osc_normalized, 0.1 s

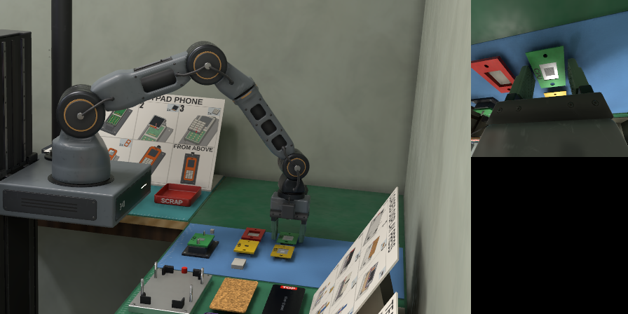R 554 171 20, 0 0 -100, 100 -1 0, 59. Base. Camera 739 -1734 692, -17 96 -24, 98 19 5

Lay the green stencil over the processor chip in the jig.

[0.000, 0.000, 0.000, 0.000, 0.000, 0.000, -0.17, 0.000, 0.000, 0.000]
